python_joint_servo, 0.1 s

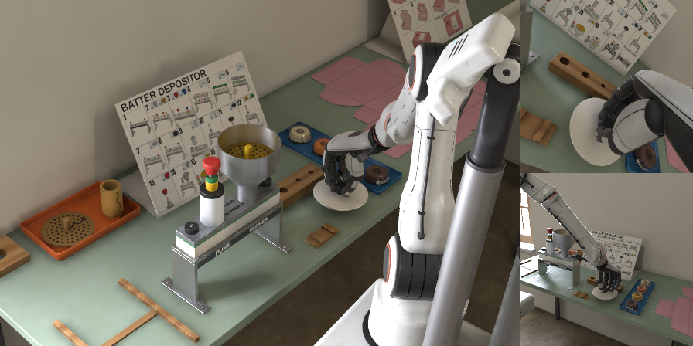R joints 56 16 124 58 33 -113, 438 -356 64, 1 -1 -100, 99 -16 1, 13, tips 22 52 175, 29 85 177, 6 87 178, -18 83 173, -39 85 155. Torso joints 494. Base. Camera -333 1040 1276, 48 -65 -60, -79 -61 3
arm.servo_j([0.972, 0.277, 2.168, 1.021, 0.578, -1.970])
arm.gripper.move(0.013)
arm.move_thumb(0.022, 0.052, 0.175)
arm.move_index(0.029, 0.085, 0.177)
arm.move_middle(0.006, 0.087, 0.178)
arm.move_ring(-0.018, 0.083, 0.173)
arm.move_little(-0.039, 0.085, 0.155)
torso.move(0.494)
base.move(0.000, 0.000, 0.000)

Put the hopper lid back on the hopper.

arm.servo_j([0.946, 0.165, 2.175, 0.844, 0.617, -1.769])
arm.gripper.move(0.000)
arm.move_thumb(0.023, 0.068, 0.169)
arm.move_index(0.029, 0.074, 0.174)
arm.move_middle(0.006, 0.080, 0.175)
arm.move_little(-0.039, 0.086, 0.155)
